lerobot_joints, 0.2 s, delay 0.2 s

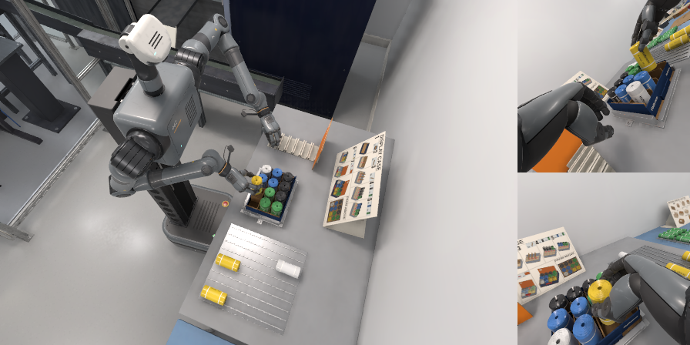R joints -36 6 -40 135 130 53 -79, 397 -22 174, 61 44 -66, 60 -80 3, 40, tips 17 19 124, 26 76 125, 6 76 124, -14 43 56. L joints -10 85 -33 129 110 1 -53, 414 228 129, 30 -30 -91, -65 63 -42, 20, tips 17 -29 123, 25 -65 124, 6 -65 124, -13 -40 66. Torso joints 805. Base. Camera 535 -560 1275, -11 47 -88, 97 26 2
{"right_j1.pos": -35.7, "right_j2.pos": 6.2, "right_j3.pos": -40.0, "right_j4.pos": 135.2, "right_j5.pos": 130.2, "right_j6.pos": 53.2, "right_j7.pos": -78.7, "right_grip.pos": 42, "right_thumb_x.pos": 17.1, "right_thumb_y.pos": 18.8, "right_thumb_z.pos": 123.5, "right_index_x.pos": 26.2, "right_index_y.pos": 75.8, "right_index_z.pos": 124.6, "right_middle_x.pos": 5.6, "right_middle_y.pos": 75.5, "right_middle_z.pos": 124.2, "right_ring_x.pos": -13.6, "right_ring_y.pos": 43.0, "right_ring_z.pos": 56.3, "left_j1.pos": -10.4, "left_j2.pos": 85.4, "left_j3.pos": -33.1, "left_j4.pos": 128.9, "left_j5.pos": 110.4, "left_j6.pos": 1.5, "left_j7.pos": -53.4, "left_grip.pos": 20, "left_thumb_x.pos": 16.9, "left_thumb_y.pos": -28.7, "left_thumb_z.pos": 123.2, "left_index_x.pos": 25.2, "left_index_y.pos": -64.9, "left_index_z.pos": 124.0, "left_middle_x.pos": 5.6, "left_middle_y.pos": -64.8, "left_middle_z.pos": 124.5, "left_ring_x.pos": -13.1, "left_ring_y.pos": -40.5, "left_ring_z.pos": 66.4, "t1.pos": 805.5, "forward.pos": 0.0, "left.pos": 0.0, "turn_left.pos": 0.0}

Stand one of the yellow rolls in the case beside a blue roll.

{"right_j1.pos": -31.9, "right_j2.pos": 8.4, "right_j3.pos": -40.7, "right_j4.pos": 133.2, "right_j5.pos": 130.4, "right_j6.pos": 56.7, "right_j7.pos": -74.1, "right_grip.pos": 27, "right_thumb_x.pos": 20.6, "right_thumb_y.pos": 50.5, "right_thumb_z.pos": 114.4, "right_index_x.pos": 25.2, "right_index_y.pos": 60.2, "right_index_z.pos": 121.5, "right_middle_x.pos": 5.6, "right_middle_y.pos": 60.6, "right_middle_z.pos": 120.1, "right_ring_x.pos": -13.5, "right_ring_y.pos": 43.1, "right_ring_z.pos": 56.3, "left_j1.pos": -10.5, "left_j2.pos": 85.5, "left_j3.pos": -32.9, "left_j4.pos": 129.0, "left_j5.pos": 110.4, "left_j6.pos": 1.4, "left_j7.pos": -53.3, "left_grip.pos": 20, "left_thumb_x.pos": 17.0, "left_thumb_y.pos": -28.7, "left_thumb_z.pos": 123.2, "left_index_x.pos": 25.0, "left_index_y.pos": -64.9, "left_index_z.pos": 124.0, "left_middle_x.pos": 5.6, "left_middle_y.pos": -64.8, "left_middle_z.pos": 124.5, "left_ring_x.pos": -13.2, "left_ring_y.pos": -40.6, "left_ring_z.pos": 66.4, "t1.pos": 804.5, "forward.pos": 0.0, "left.pos": -0.1, "turn_left.pos": 0.0}
